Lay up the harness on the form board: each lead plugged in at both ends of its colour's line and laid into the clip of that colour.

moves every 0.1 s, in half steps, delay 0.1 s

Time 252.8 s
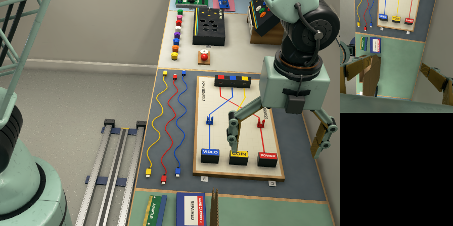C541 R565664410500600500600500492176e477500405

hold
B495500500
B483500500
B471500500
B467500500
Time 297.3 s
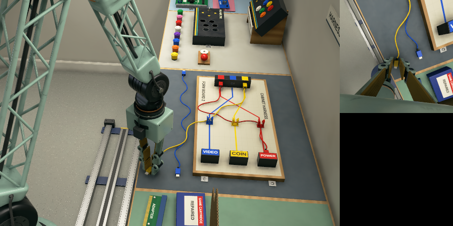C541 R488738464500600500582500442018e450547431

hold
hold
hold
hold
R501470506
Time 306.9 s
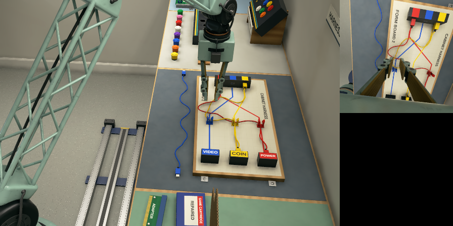C541 R541717539500600498600499492026e472572466

R466506598
R465506600
R465506600
R465506600
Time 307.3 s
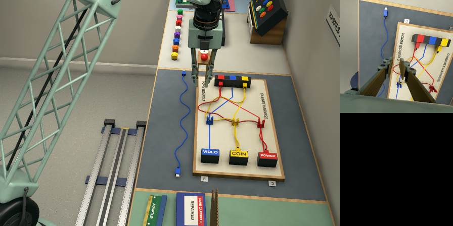C541 R533718561500600499600500493026e469580478

R468506599
R467508601504498501500
R468510599
R468514592
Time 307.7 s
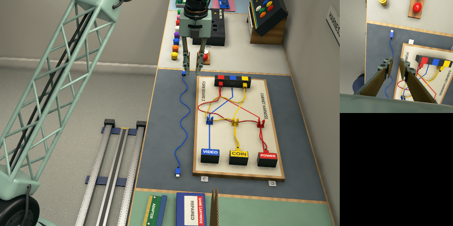C541 R526719583500600499600500494026e467590492

R472520583
R478522567
R484522552
R491512528
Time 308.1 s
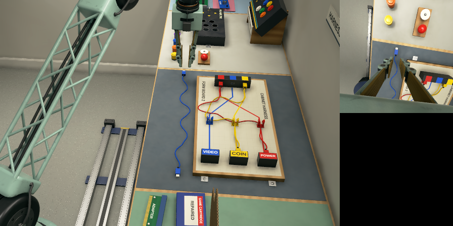C541 R519723601500600499600500494026e465602504

hold
R501498498
hold
hold
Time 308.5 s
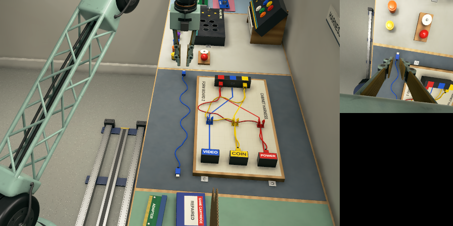C541 R518724605500600500600500494026e464604506

R500500500500500500500
R501516498
R505542496
R505556496
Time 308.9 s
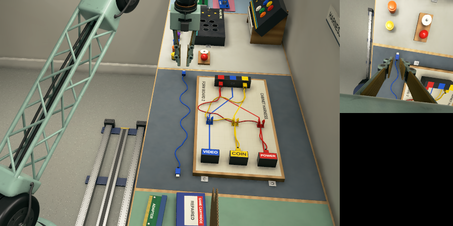C541 R518725604500600500600500494026e464604506

R504550498
R501536498
R501528498
R500516500
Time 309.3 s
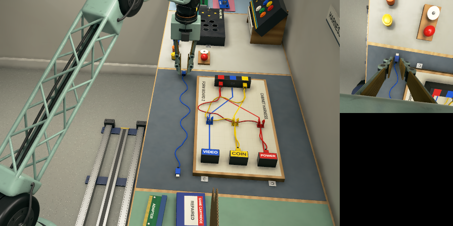C541 R519736604500600500600500494026e466608508

hold
hold
R500498500500500500474
hold
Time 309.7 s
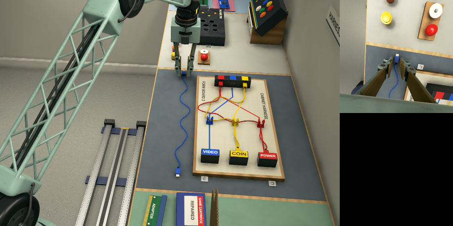C541 R519738604500600500600500494026e466609508

hold
hold
hold
hold
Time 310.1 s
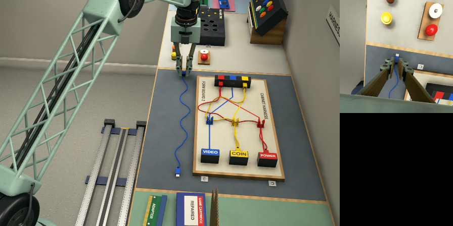C541 R519738604500600500600500494015e466609508

hold
hold
R499470497
R503440492
R512416479
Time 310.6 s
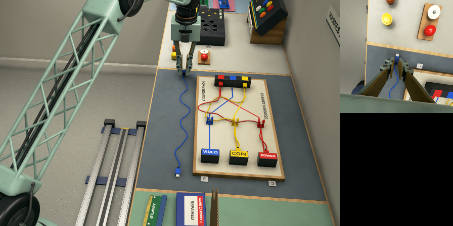C541 R519734603500600500600500494014e466608507

R524416468
R541430451499502502500
R558452438
R569476428
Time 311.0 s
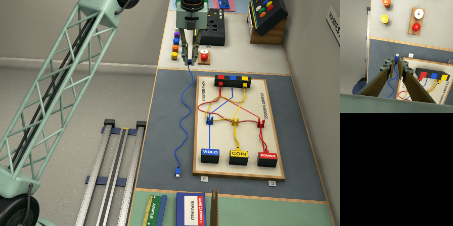C541 R526717595501600501600500493014e466598499

R574486427
R579498431
R580502433498502499500
R584508439
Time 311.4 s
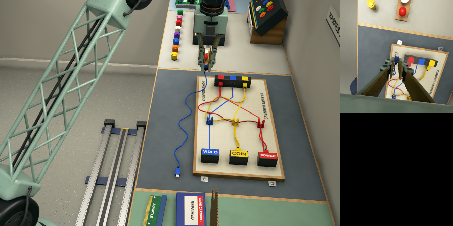C541 R541715581499600501600501493014e475593490

R586514442
R586524450
R580532458
R560544473
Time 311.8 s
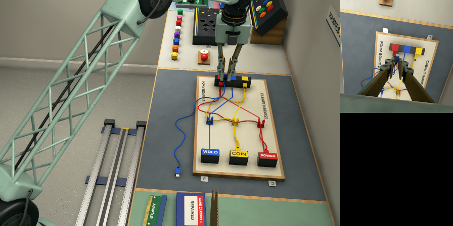C541 R562719567499600501600501493014e486596484

R536552491
R516544509498502496500
R505530518
R498516513
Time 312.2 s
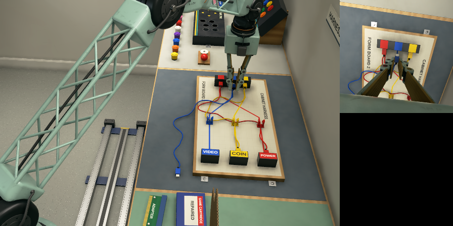C541 R569728566499600500600501492014e493604485

hold
hold
R500498500
hold
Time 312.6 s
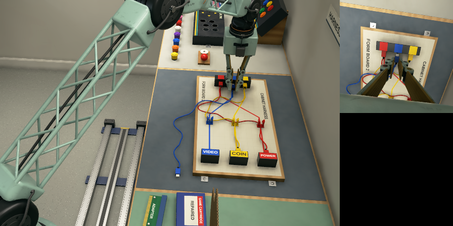C541 R569730567500600500600500492014e492605486

hold
R501500506
R501500513
R501500516
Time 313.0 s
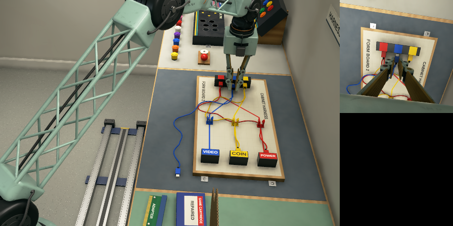C541 R569730568500600500600500492014e493605486

R501500516
R501500516
R501500520
R503500524
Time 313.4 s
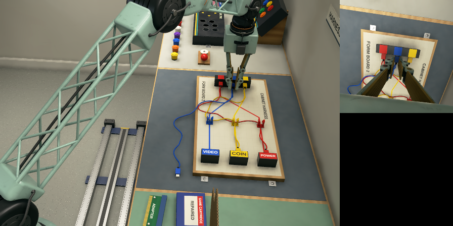C541 R569729570499600498600501492014e493609489

R503500524
R503500524
hold
hold
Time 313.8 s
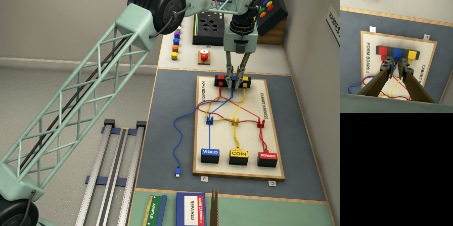C541 R569729571499600498600501492014e494611490

R501500506
R501500496
R499500494
R498500496
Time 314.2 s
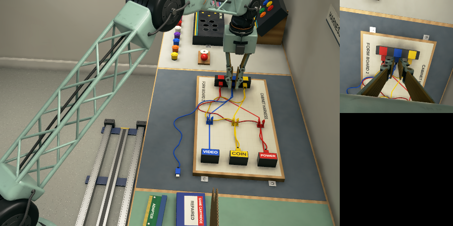C541 R569730571501600501600499492014e493608489

R497500498499498502500
hold
hold
R500500500500500500500
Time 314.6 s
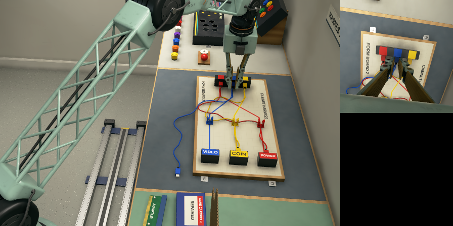C541 R569730571500600501600500492014e493607488

hold
hold
hold
R500500500
hold
hold
hold
R500500500500500500511
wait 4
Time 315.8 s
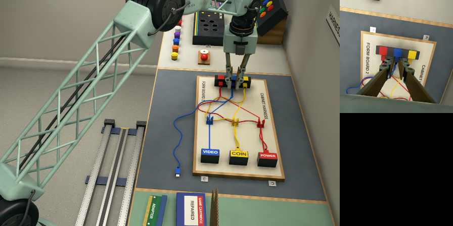C541 R569730571500600501600500492025e493607488

hold
R497470493
R494442481
R477438453
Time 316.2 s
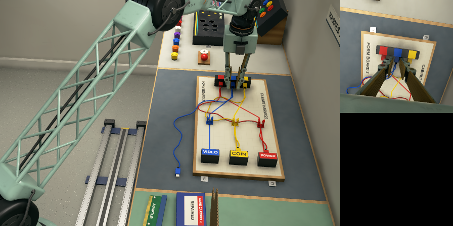C541 R569728571500600501600500492026e492606487

R462460428499500502500
R452476414
R450490407
R449498404
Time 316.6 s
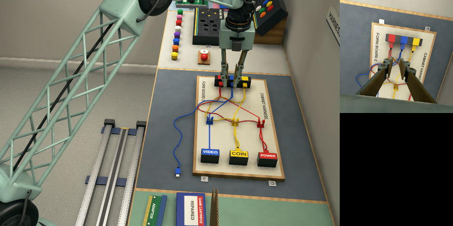C541 R562718557501600501600499492026e485589476

R449498404496498502500
R448496406
R450498407
R451498406
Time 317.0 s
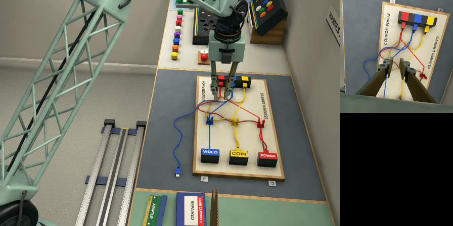C541 R550718536501600502600499493026e476573463

R448500406
R448500406
R451500406
R451502406
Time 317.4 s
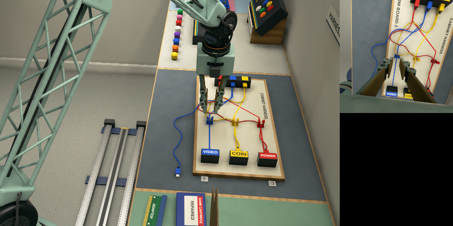C541 R539718515501600502600499493026e468562450

R448504406
R448506406496498502500
R450506407
R450506407
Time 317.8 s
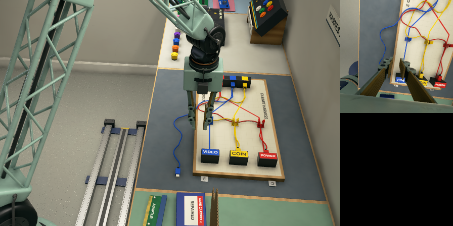C541 R528719494501600502600499493026e460553438

R453508407
R454514412
R460518421
R465520437
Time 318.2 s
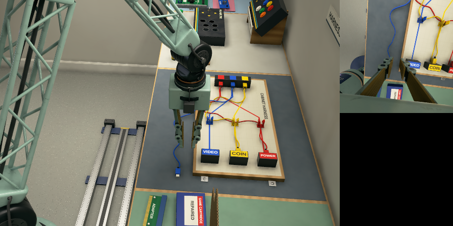C541 R517721474501600502600499494026e453547426

R475518451
R487512474
hold
hold
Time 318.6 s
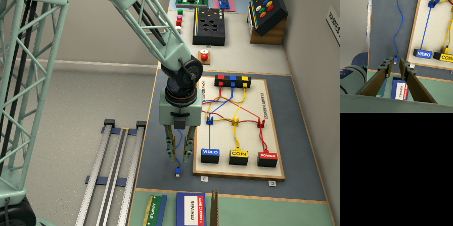C541 R511724463501600502600499494026e451545422

hold
hold
hold
R499528502
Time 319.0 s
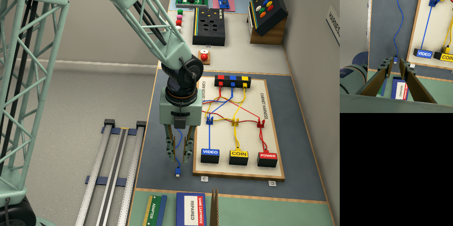C541 R511724463500600500600500494026e451546423

R497554501
R499560502
R497544501500500500500
R500530500
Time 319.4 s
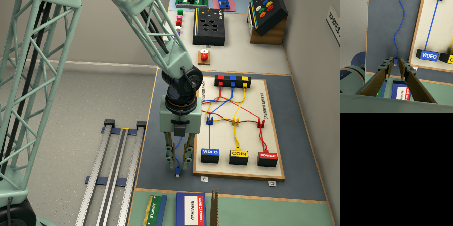C541 R511733463500600500600500494026e458549428

R500520500
R500508500
hold
hold
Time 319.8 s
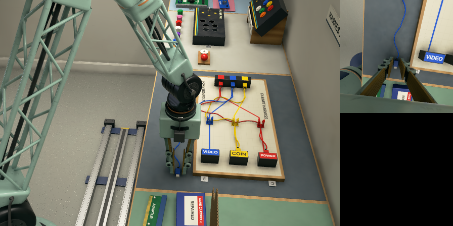C541 R511738463500600500600500494026e462551430

R500500500500500500474
hold
hold
hold
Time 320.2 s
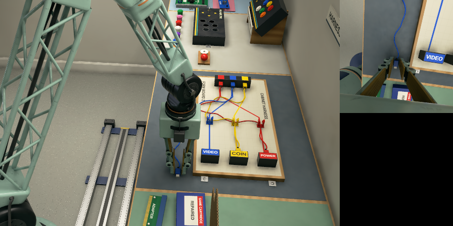C541 R511738463500600500600500494018e462551430

hold
hold
hold
hold
R499472504
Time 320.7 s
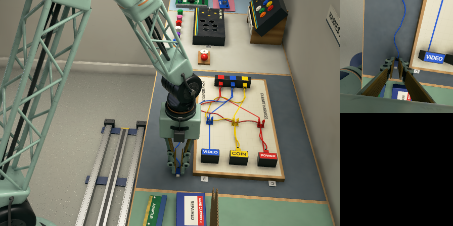C541 R511738463500600500600500494014e462551430

R501440513
R503420531
R510422553
R514440575
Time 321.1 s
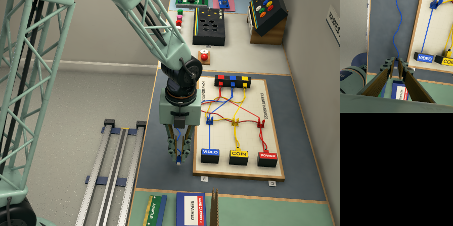C541 R511725468501600500600499494014e454547426

R519462593
R522484602
R521492604
R520498606
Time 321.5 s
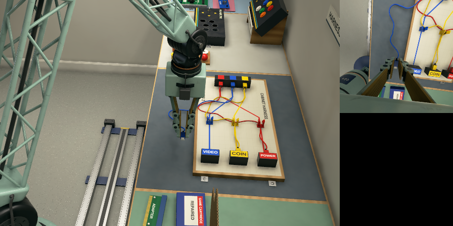C541 R515717488500600498600500494014e452548433

R521496607
R522496605506502499500
R519496606
R521498607
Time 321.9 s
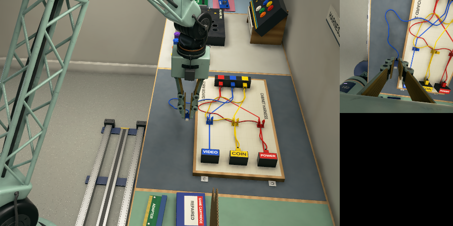C541 R519716508499600498600500493014e456555446

R524500606
R525502605
R525502605
R529504605
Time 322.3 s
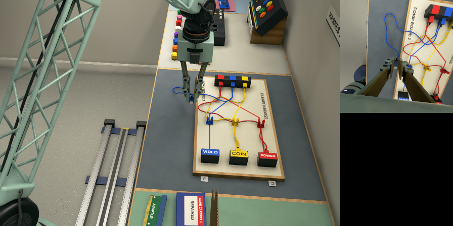C541 R524715534499600498600501493014e461563459

R531506604
R533508603
R539510595
R555516562504502498500
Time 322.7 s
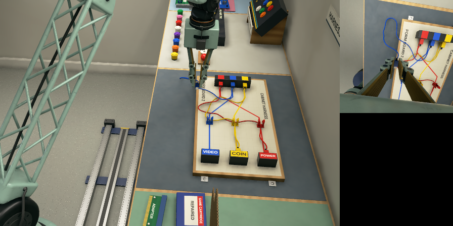C541 R531715556499600498600501493014e467575473

R562520519
R541518462
R509514416
R488508394
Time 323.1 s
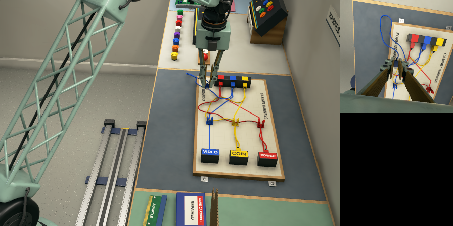C541 R541719556499600499600501492014e474582478

R482506393
R479508396
R483508398
R486508408
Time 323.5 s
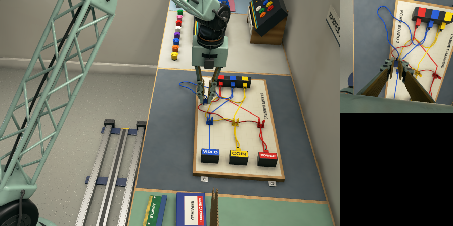C541 R537721533501600502600499492014e470569462

R488506419
R491506436
R497504452
R498504474
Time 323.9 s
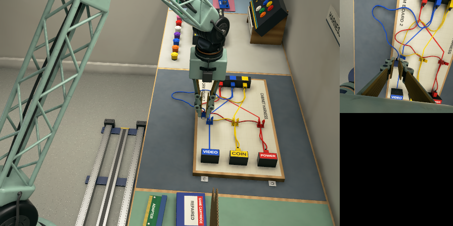C541 R534722516500600502600500492014e468563453

hold
hold
hold
R520510499
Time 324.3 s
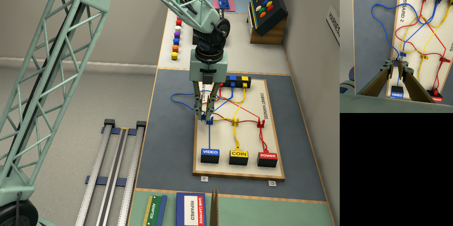C541 R534723514500600500600500492014e468563452

R536522498
R530534499
R513536502
R503536502
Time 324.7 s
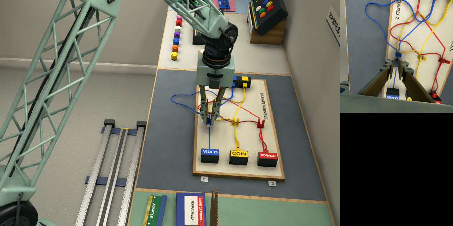C541 R540728514499600500600501492014e473566454

R500532500
R495516487
R491504467
R489496449
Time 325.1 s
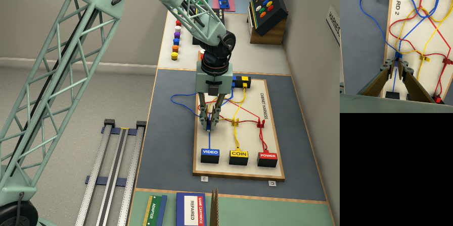C541 R539733512500600500600500492014e475568455

R490496437
R492496431
R495494433
R501490435
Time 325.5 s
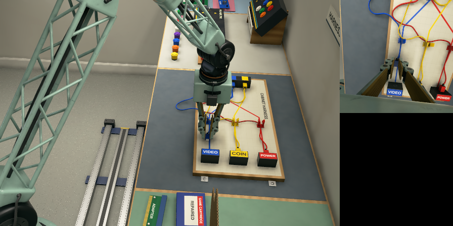C541 R537733498500600502600500492014e473563447

R505488440
R507488451
R507490466
R502494482
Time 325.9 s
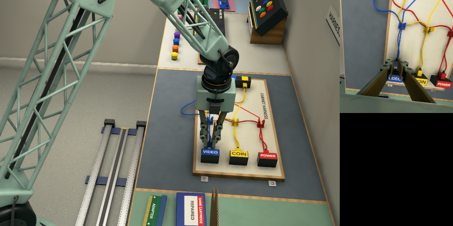C541 R538730486500600501600500492014e472559439

hold
hold
hold
R499500494
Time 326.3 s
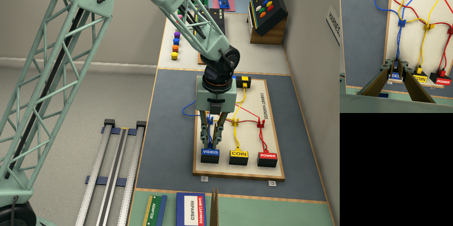C541 R538730485500600500600500492014e472559438

R501500488
R500500486
R499500484
R499500484
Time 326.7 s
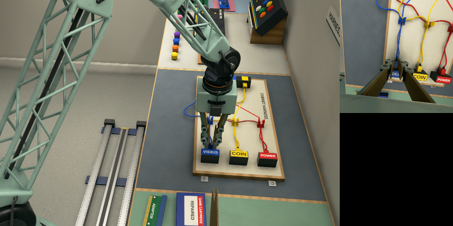C541 R538730483500600501600500492014e472559437

R498500482
R499500480
R499502477
R498502479
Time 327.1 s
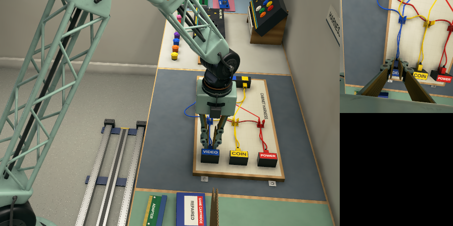C541 R538729481500600502600500492014e471558435

hold
hold
R499502497
R500502507
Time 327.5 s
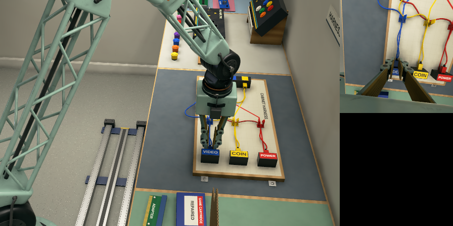C541 R538729481500600502600500492014e471558435

R500500507
R501500506
hold
hold
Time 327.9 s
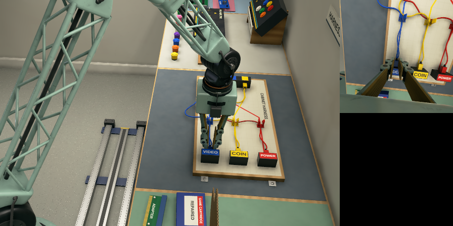C541 R538730481500600500600500492014e472558437

R500500500500500500500 B500500500
R499500502500500500500
hold
hold
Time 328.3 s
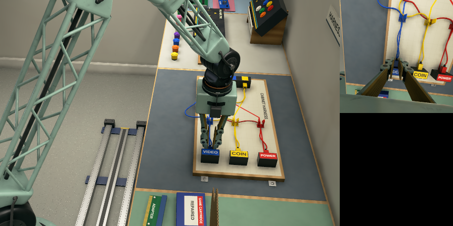C541 R538730481500600499600500492014e472558436

hold
hold
hold
hold
R500500500500500500511
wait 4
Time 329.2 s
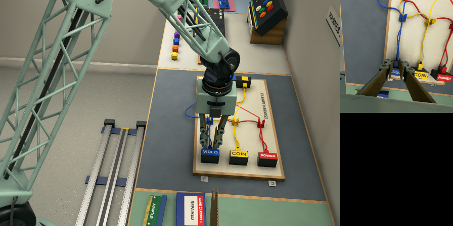C541 R538730481500600499600500492026e472558437

hold
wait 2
R501472506
R504442512502500501540
R512422525502500501540
